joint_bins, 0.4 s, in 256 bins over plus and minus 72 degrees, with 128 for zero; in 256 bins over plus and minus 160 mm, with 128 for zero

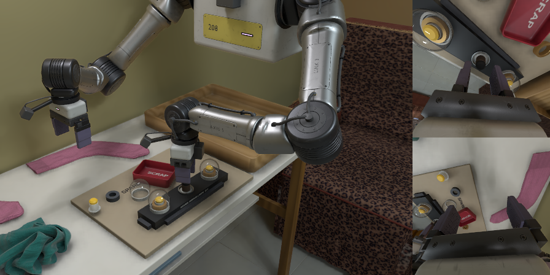R joints 38 23 -35 98 42 -115 40, 525 -184 182, 0 0 -100, 0 -100 0, 94. L joints 58 30 -93 115 56 -85 26, 364 75 96, 0 0 -100, -88 -48 0, 39. Torso joints 442. Base. Camera 990 679 683, -67 -57 -48, -65 76 1

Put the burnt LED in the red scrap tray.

128 128 128 128 128 128 128 255 127 128 128 127 127 129 128 107 128 128 128 128
